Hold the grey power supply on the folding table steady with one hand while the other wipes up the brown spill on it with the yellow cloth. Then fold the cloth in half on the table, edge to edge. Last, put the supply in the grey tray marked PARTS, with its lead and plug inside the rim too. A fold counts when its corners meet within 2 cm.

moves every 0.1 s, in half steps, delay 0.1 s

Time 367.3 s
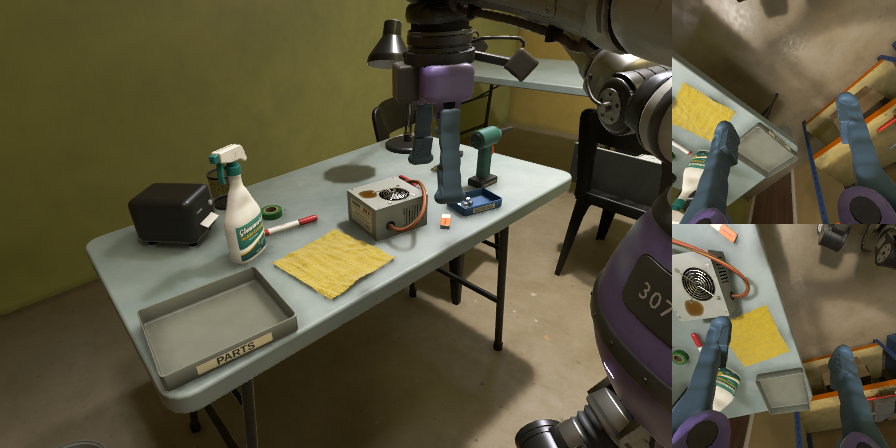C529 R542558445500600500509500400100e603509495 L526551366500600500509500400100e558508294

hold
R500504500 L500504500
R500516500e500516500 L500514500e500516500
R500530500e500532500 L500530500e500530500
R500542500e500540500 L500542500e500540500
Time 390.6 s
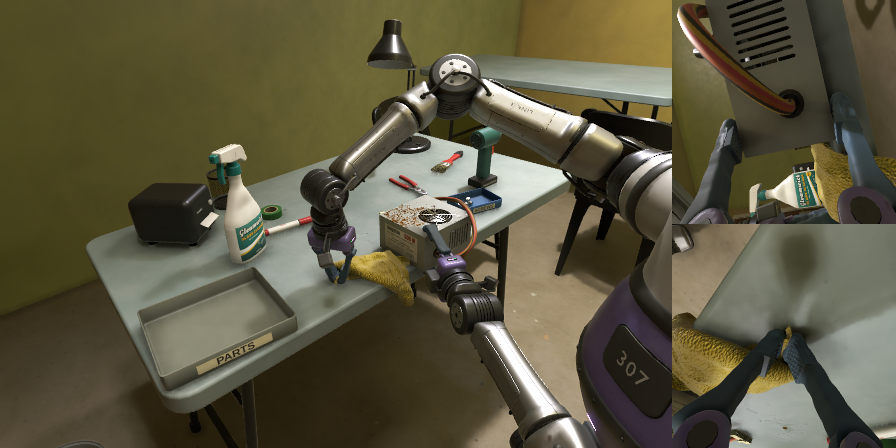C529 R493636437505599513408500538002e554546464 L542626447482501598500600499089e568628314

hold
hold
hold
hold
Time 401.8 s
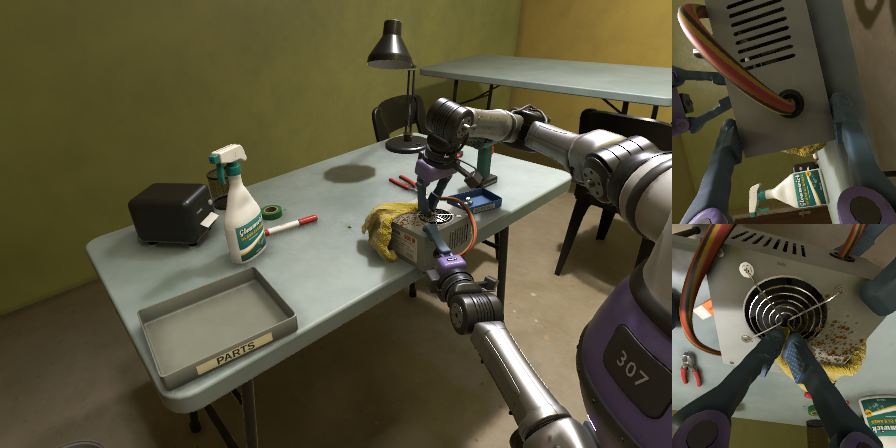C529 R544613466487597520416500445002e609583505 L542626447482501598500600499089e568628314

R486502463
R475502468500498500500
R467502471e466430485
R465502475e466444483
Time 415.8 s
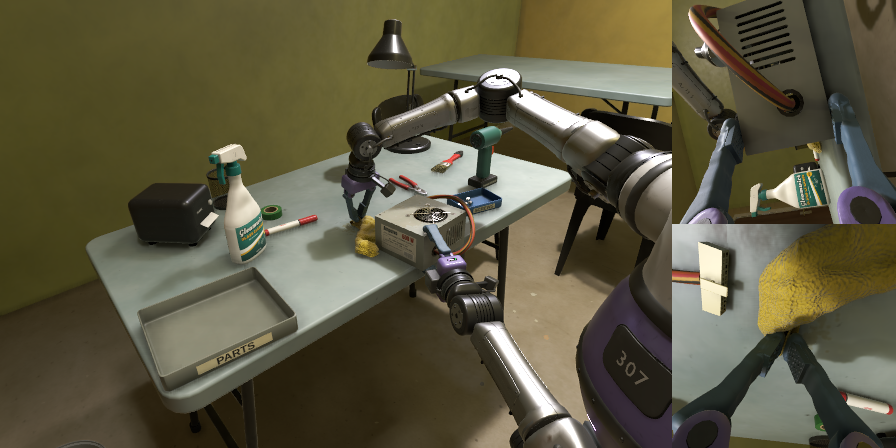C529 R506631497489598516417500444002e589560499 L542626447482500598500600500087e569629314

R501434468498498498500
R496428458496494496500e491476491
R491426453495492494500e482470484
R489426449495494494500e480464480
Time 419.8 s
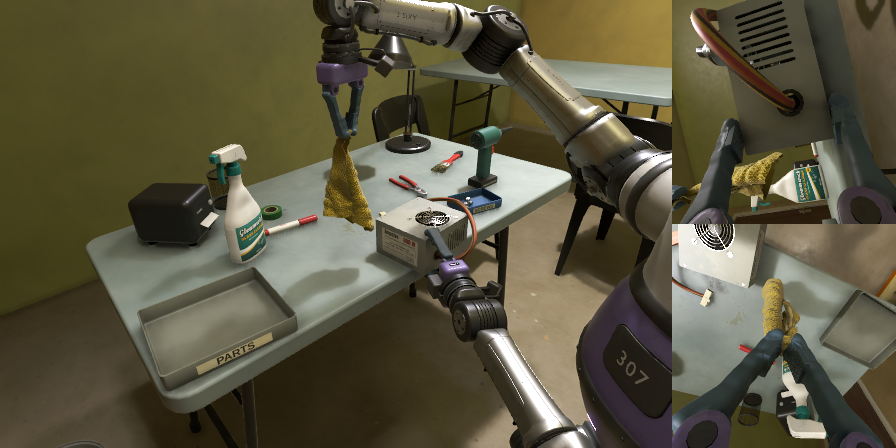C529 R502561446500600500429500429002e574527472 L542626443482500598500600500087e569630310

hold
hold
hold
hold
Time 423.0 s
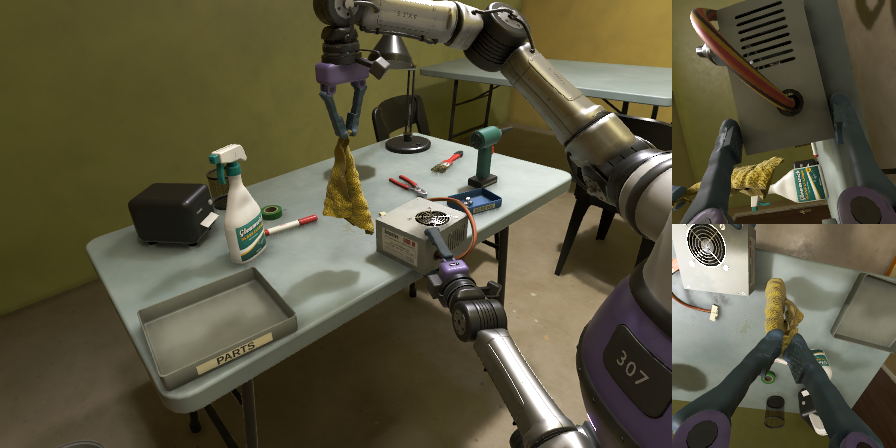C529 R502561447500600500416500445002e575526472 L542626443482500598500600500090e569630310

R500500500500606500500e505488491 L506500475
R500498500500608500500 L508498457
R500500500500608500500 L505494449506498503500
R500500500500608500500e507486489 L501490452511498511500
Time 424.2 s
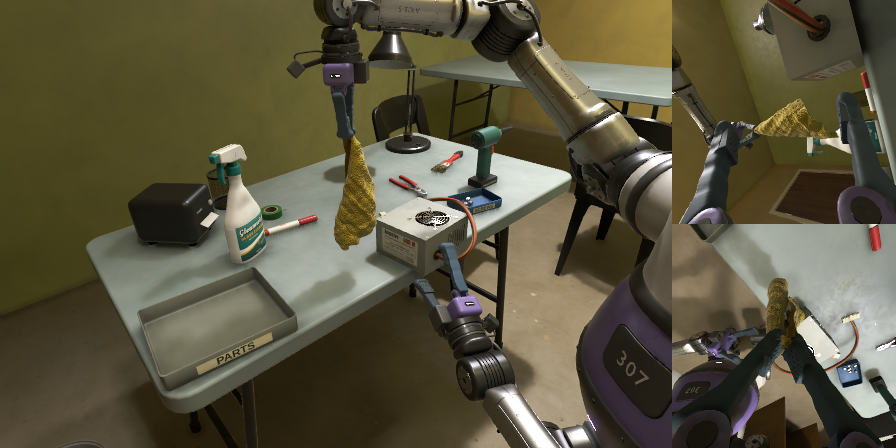C529 R502561447500600500536500593002e577521468 L538617420479459589465588533100e573637294

R500500500500594500500e498502502 L487478467527492525500
R502498498500576500500 L487478467527492525500e489488509
R507488485496552500500 L486476465529492525500e487486511
R513472471492534501500 L486478465527490525500
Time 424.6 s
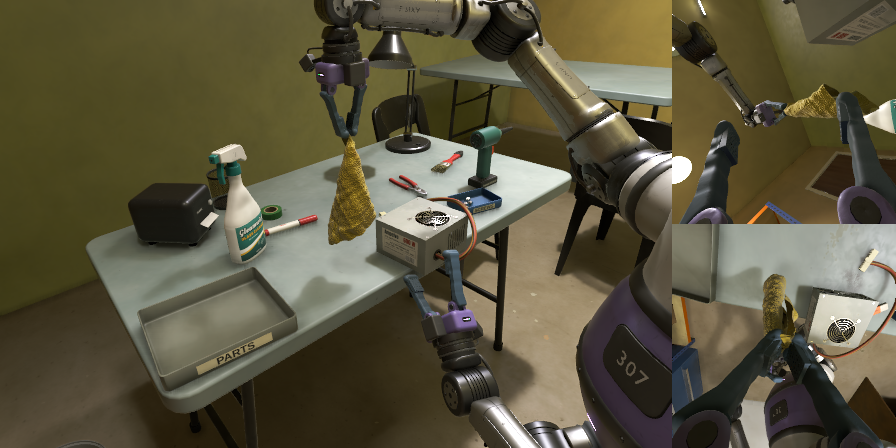C529 R502561446500600499585500552002e577521468 L534611412484438577447571547100e571635295

R518458456490530501500e508496499 L489482471520482522500
R521452448486532503500e508496503 L492484477514474519500e507506507
R523454445484534504500e516488496 L492488479512470519500e507506507
R524454441484534502500e519482492 L490488479512468519500e513512511
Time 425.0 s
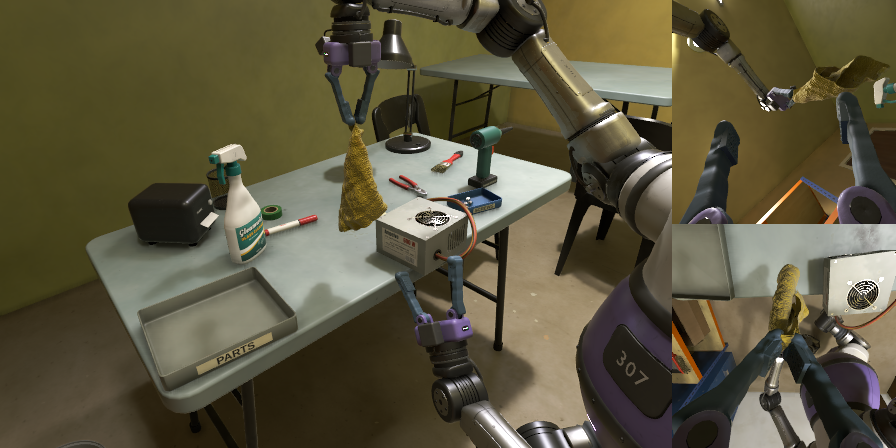C529 R506551436497600491595506530002e579519467 L532608406485425565429554546100e571635297

R524460439484534502500e512490499 L492488479512468517500
R524466437484534502500e512494503 L494488479512468517500
R526476437484534498500e510496503 L492488479512468519500
R527482433481532496500e504500504 L492488479512470519500
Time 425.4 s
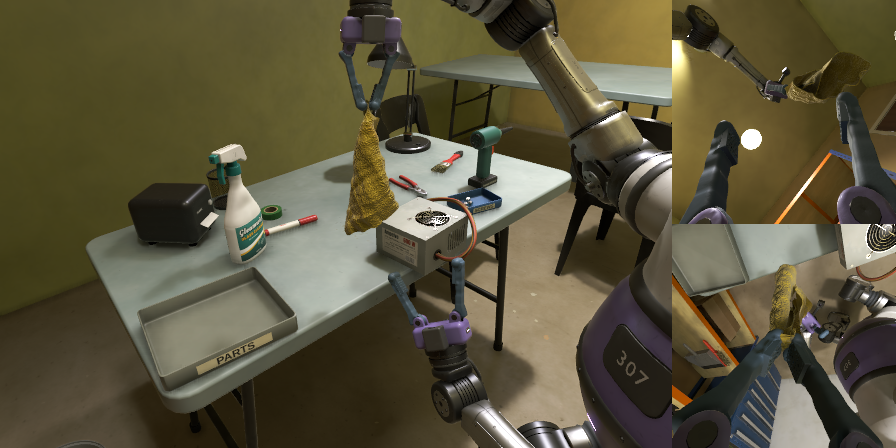C529 R511544424492598482599509507002e583517467 L531605402481418555415541532100e575638300

R529486431481532496500e508500503 L494488479512470519500e498498516
R529490431481534496500e514492499 L494488481512470517500e491492515
R529494429481534496500e518486496 L494486479512470517500e487486515
R529496429481532494500e519486494 L492488479512468519500e483482514
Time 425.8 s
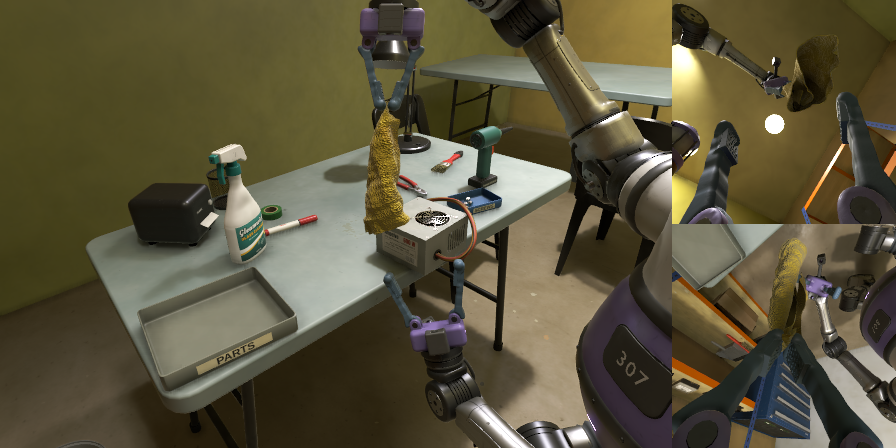C529 R518540407488595470597505477002e585516467 L529602396482411541404524512100e575638303

R529496429481532494500e521486492 L494488481512468519500e483482516
R527494431481532496500e521484490 L494488479512470519500e486484518
R526494437484528498500e519484490 L494488479512470519500e488484517
R519496452488522497500 L494488479512470517500e492486519
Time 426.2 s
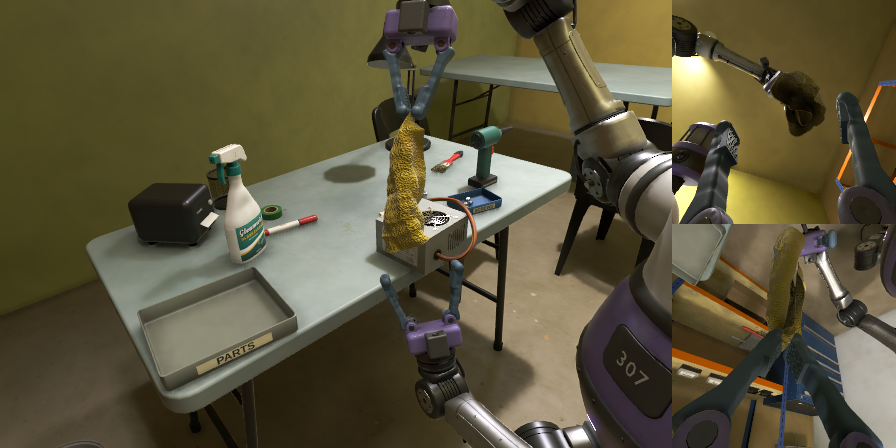C529 R524539391483591462589497454002e590512465 L527600392488405529401510489100e572635306

R512498475492514497500 L494490482512472515500e496490521
R503500492 L496492484509478513500e494488517
L497494492505488508500e493490509
L498498496502496502500e496496502
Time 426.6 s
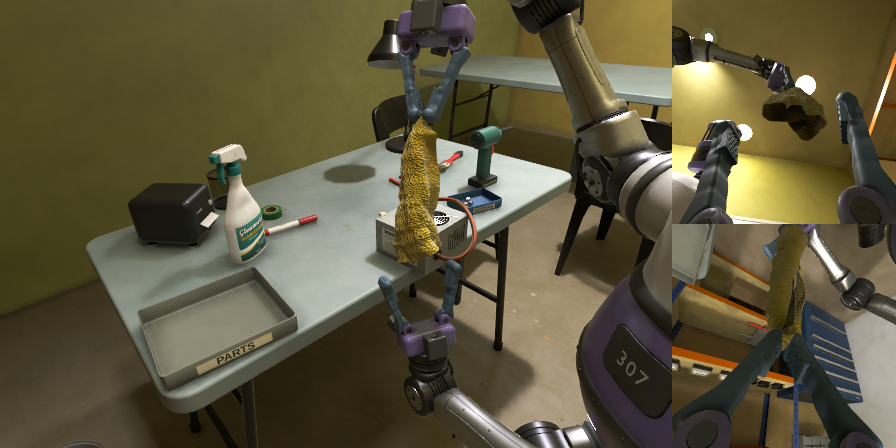C529 R526539386481589459585493447002e592510463 L526598388494402520404500471100e570632310

hold
hold
hold
hold
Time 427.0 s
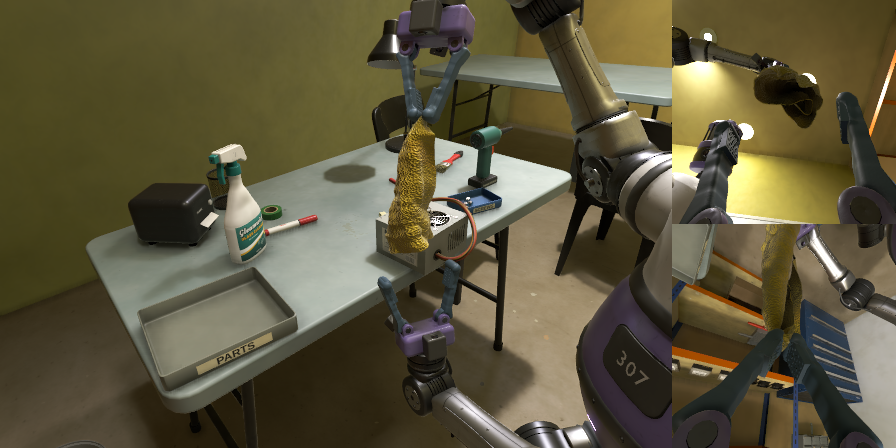C529 R526539386481589459585493447002e592510463 L526598388494402520404500470100e570631310

hold
hold
hold
hold
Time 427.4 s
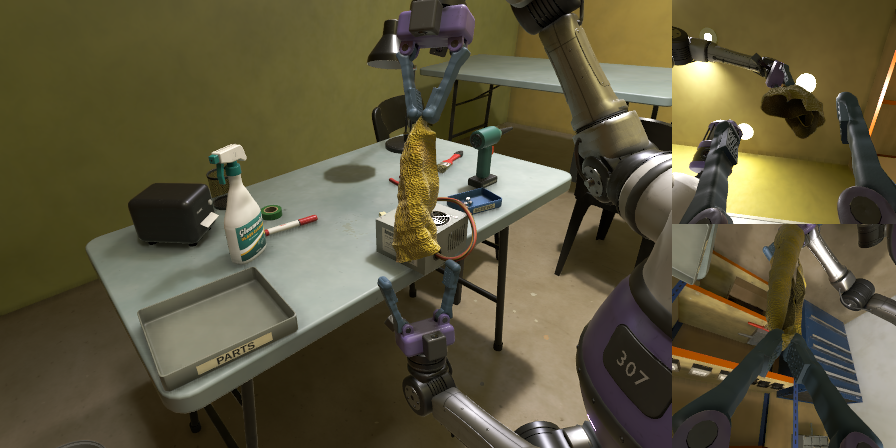C529 R526539386481589459585493447002e592510463 L526598388494402520404500471100e570631310

hold
hold
hold
hold
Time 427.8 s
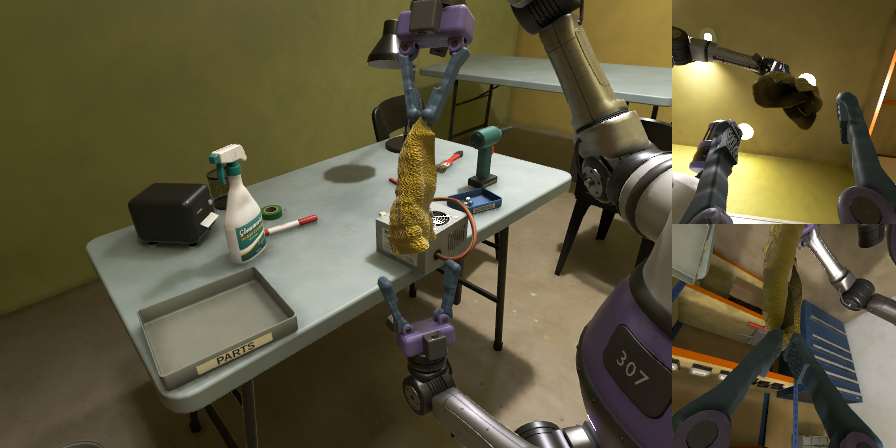C529 R526539386481589459585493447002e592510463 L526598388494402520404500471100e570631310

hold
hold
hold
hold
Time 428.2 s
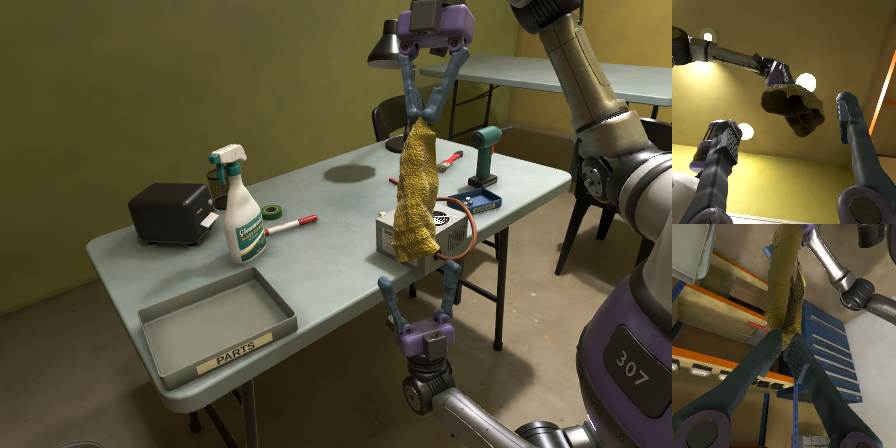C529 R526539386481589459585493447002e592510463 L526598388494402520404500471100e570631310

hold
hold
hold
hold
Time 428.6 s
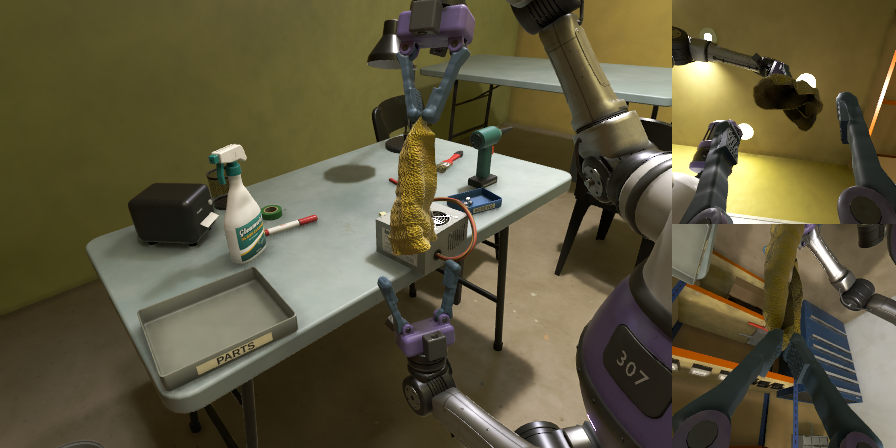C529 R526539386481589459585493447002e592510463 L526598388494402520404500471100e570631310

hold
hold
hold
hold
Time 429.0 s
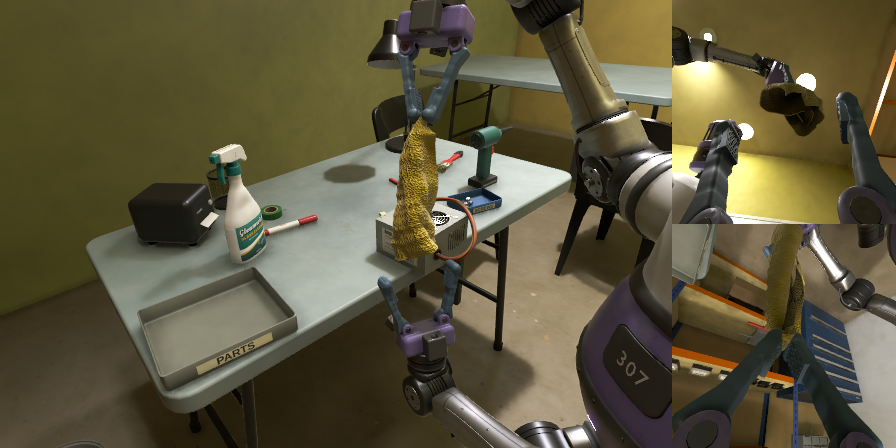C529 R526539386481589459585493447002e592510463 L526598388494402520404500471100e570631310

hold
hold
hold
hold
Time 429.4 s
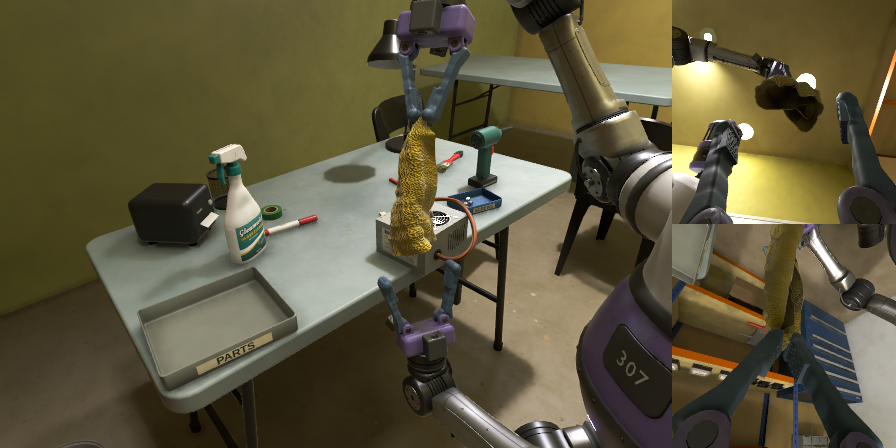C529 R526539386481589459585493447002e592510463 L526598388494402520404500471100e570631310

hold
hold
hold
hold
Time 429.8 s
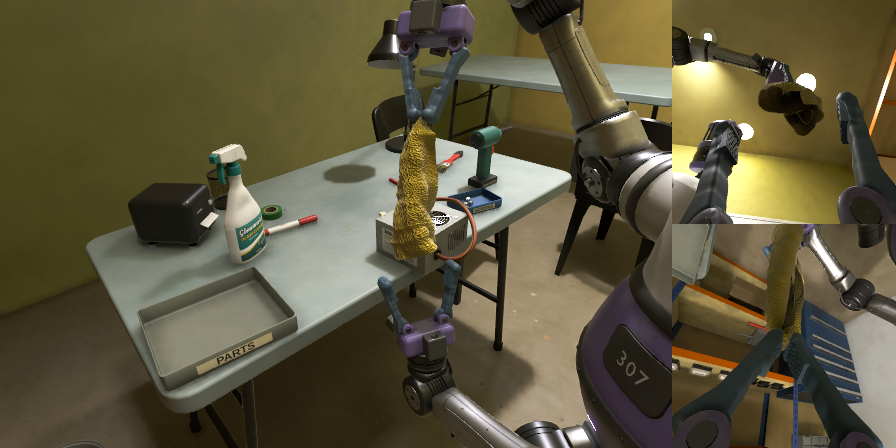C529 R526539386481589459585493447002e592510463 L526598388494402520404500471100e570631310

hold
hold
hold
hold
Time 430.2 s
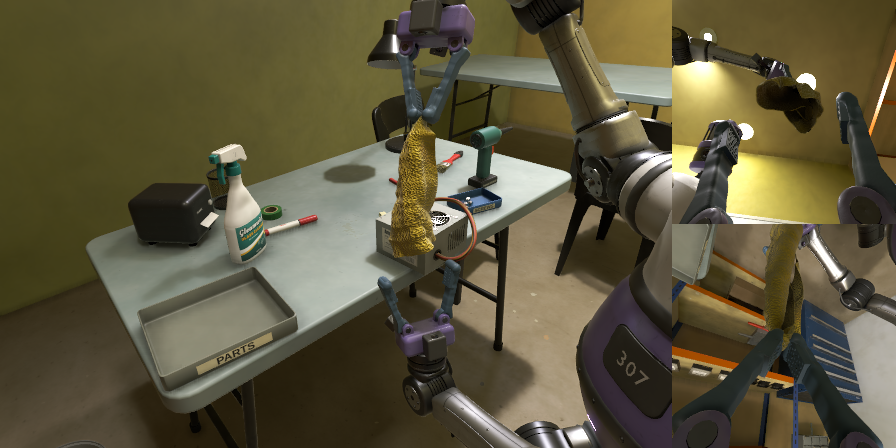C529 R526539386481589459585493447002e592510463 L526598388494402520404500471100e570631310

hold
hold
hold
hold
